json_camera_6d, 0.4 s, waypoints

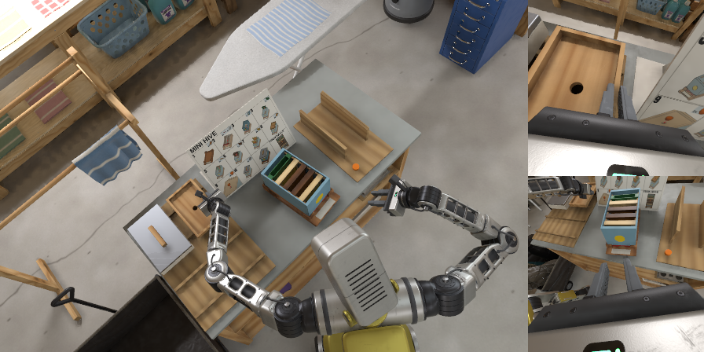R 374 76 1452, -59 6 81, 37 -86 33, 27. L -247 86 1818, -39 -22 89, 74 -65 16, 9. Base. Camera 2486, -16 -42 -89
{"right": {"position": [0.374, 0.076, 1.452], "rotation": [-0.715, -0.499, -0.490, 0.375, -0.865, 0.334], "gripper": 0.027}, "left": {"position": [-0.247, 0.086, 1.818], "rotation": [-0.548, -0.722, -0.422, 0.738, -0.655, 0.161], "gripper": 0.009}, "base": [0.000, 0.000, 0.000]}

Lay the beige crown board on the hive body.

{"right": {"position": [0.374, 0.076, 1.452], "rotation": [-0.715, -0.498, -0.491, 0.374, -0.865, 0.333], "gripper": 0.027}, "left": {"position": [-0.223, 0.061, 1.730], "rotation": [-0.546, -0.721, -0.428, 0.734, -0.658, 0.172], "gripper": 0.000}, "base": [0.000, 0.000, 0.000]}
